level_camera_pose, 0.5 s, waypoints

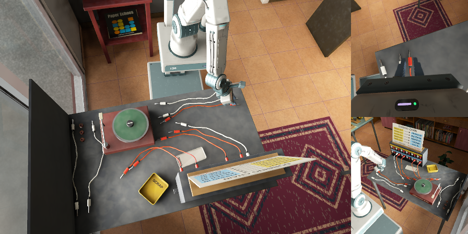R 337 970 490, 58 82 -1, -2 1 -100, 20. Camera 1020, 5 93 38, 100 -5 0
R584742373558582499498501400020

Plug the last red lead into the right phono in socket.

R585752373557582499497501400020
